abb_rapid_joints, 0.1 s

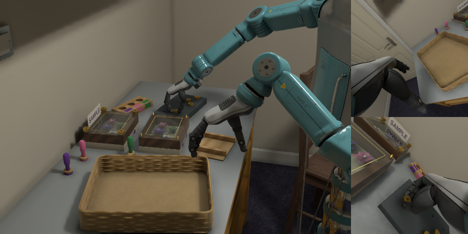R joints 66 61 -102 63 53 -21 57, 520 -528 822, 0 0 -100, 94 -34 0, 16, tips 16 33 124, 24 64 125, 7 64 125. L joints 44 43 -33 123 37 -97 45, 478 233 1056, 0 0 -100, -100 0 0, 96, tips 15 12 123, 21 -106 124, 4 -106 125. Torso joints 378. Base. Camera 646 1108 1547, -7 -91 -42, -100 8 -1
T_ROB_R: MoveAbsJ [65.8,60.5,-101.7,63.2,53.1,-20.7,57.2], vmax, fine, tool0;
T_ROB_R: g_MoveTo 16.2;
T_ROB_R: Set_thumb [15.5,32.6,123.9];
T_ROB_R: Set_index [23.6,63.6,125.2];
T_ROB_R: Set_middle [6.6,63.9,124.9];
T_ROB_L: MoveAbsJ [44.1,42.6,-32.5,123.1,36.9,-97.4,45.0], vmax, fine, tool0;
T_ROB_L: g_MoveTo 96.0;
T_ROB_L: Set_thumb [15.2,12.0,123.1];
T_ROB_L: Set_index [21.2,-105.7,124.2];
T_ROB_L: Set_middle [4.1,-106.2,125.3];
Set_torso [378.1];
Set_base [0.0,0.0,0.0];

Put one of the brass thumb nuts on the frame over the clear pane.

T_ROB_R: g_MoveTo 1.5;
T_ROB_R: Set_thumb [17.4,53.6,115.8];
T_ROB_R: Set_index [21.9,53.6,121.8];
T_ROB_R: Set_middle [6.3,54.6,120.9];
Set_base [0.0,0.1,0.0];
